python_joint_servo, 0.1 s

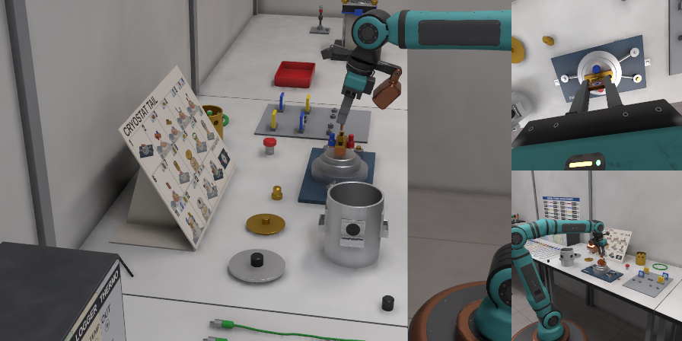R joints 33 -18 115 3 69 166, 454 -244 161, 24 -9 -97, -35 -94 0, 27. Camera 953 1374 827, -16 -89 -44, -99 17 1
arm.servo_j([0.582, -0.322, 2.001, 0.057, 1.206, 2.905])
arm.gripper.move(0.027)

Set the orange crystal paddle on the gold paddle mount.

arm.servo_j([0.583, -0.322, 2.005, 0.057, 1.202, 2.904])
arm.gripper.move(0.000)
